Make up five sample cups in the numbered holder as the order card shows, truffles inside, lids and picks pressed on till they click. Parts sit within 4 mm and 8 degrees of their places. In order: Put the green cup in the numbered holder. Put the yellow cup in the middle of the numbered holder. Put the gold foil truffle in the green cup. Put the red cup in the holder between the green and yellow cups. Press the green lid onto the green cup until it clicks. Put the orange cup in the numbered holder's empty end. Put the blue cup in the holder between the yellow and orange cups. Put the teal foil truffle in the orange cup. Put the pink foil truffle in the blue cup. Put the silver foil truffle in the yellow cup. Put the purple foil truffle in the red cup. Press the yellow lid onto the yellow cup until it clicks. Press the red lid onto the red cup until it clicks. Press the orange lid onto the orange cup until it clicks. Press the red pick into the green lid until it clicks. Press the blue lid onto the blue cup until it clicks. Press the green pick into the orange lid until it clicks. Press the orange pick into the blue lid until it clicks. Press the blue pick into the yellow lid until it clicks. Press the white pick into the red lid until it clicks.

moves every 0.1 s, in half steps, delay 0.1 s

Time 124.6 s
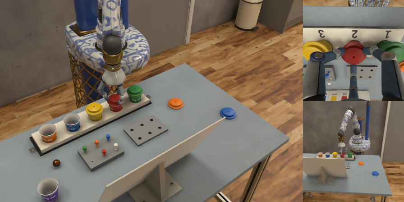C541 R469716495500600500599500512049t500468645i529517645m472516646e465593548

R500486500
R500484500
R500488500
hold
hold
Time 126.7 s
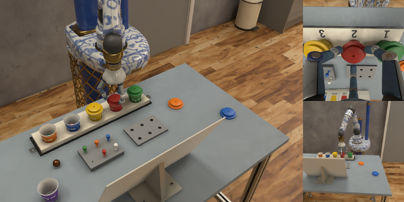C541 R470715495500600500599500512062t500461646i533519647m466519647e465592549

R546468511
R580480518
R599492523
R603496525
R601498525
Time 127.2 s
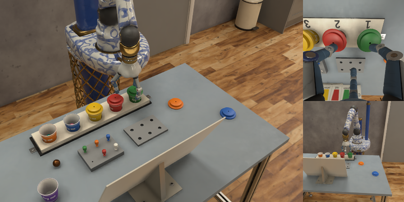C541 R487709499499600500599501512085t500449646i543525647m456526647e469590555

R603500523
R603504523
R603506523
R599518525
R595530523
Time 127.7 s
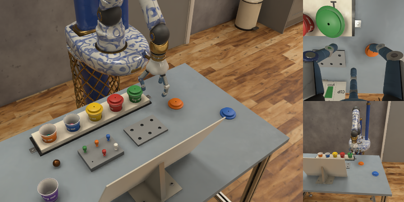C541 R514710505499600500599501512086t500449646i544526647m456526647e479593555

R587546520500500496500
R576556518
R554554514
R534546509e540526487
R516526504
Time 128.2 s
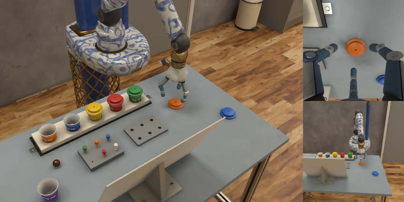C541 R534723509500600500599500512086t500449646i544526647m456526647e493601549

hold
hold
hold
R498518498t500503500i498498500m502498500
R498534498t500509500i493495500m507496500
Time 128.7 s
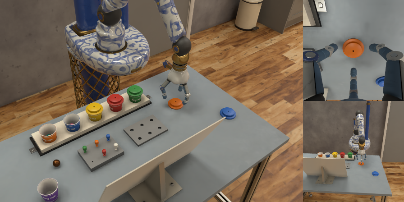C541 R535725510500600500599500512086t500449646i544526647m456526647e496602549

R498536498t500512500i490494500m510494500
R500528500t500512500i490494500m510494500
R500520500t500511500i489494500m510494500
R500512500t500504500i496498500m504498500
Rt500504500i494497499m506497499
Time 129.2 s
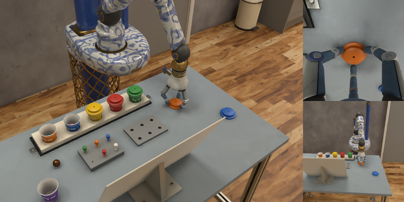C541 R535733509500600500599500512056t500465646i531518647m468518647e499606545

Rt500507498i490495497m510494497
Rt500509497i488493496m513493496
Rt500508498
hold
hold
R490480496
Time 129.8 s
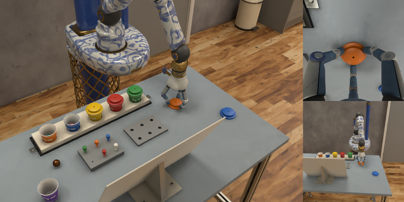C541 R535733509501600500599499512053t500467646i530517646m469517647e499607545

R478460489
R451448477
R425448462
R411452451
R405458451
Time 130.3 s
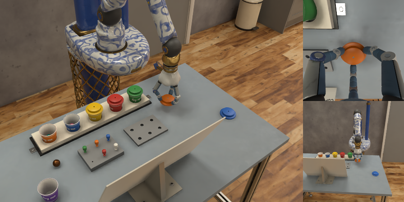C541 R523722503501600500599499512053t500467646i530517646m469517647e490600547

R403464449
R401466449
R401468449
R401470449
R401470449
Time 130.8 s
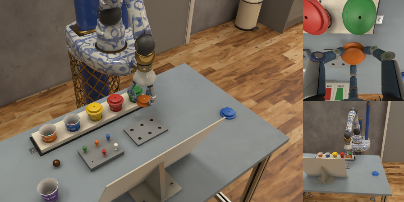C541 R497713490501600500599499512053t500467646i530517646m469517647e475595546

R403472449500500502500
R401478449
R399488447
R397496447e475516471
R399502447e475520467
